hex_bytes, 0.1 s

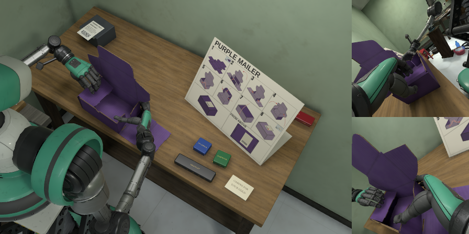R -190 1236 838, -77 16 61, 62 2 78, 96, tips 27 -17 120, 21 111 122, 4 111 122, -12 107 121, -28 104 103. L -351 1222 924, 36 89 -28, -69 46 56, 37, tips 15 -20 125, 21 -72 125, 4 -72 125, -12 -72 121, -27 -74 109. Base. Camera 2103, 0 84 54, 100 0 0

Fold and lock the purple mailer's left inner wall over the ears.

8008008008008008000008008008008008008008008008008008008008008008008008057E68878017FAADE7FE7CA7F68007F47F38007E7800800826800800826800800800800
